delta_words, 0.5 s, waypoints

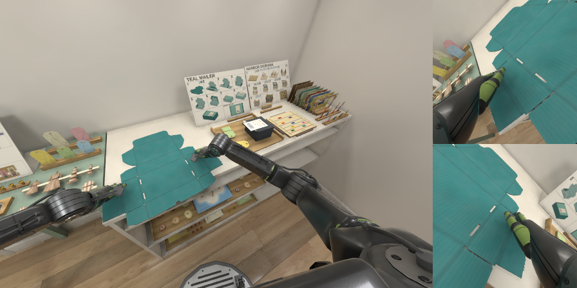R -43 566 443, 6 99 -8, -55 10 83, 31, tips 56 104 75, 28 144 94, 4 155 100, -18 145 97, -40 123 85. L -386 562 238, 4 99 -10, 39 -11 -92, 28, tips 56 -104 75, 27 -141 101, 4 -153 103, -17 -145 97, -40 -123 85. Base. Camera 1403, 0 69 73, 100 0 0

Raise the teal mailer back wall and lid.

R right 37 up 7 near 44 ccw 2 close 3t500500500i499499503m499495505l500500500 L right 13 up 8 near 30 cw 2 close 1t500500500i500496495m501500498r500500500 B500500500
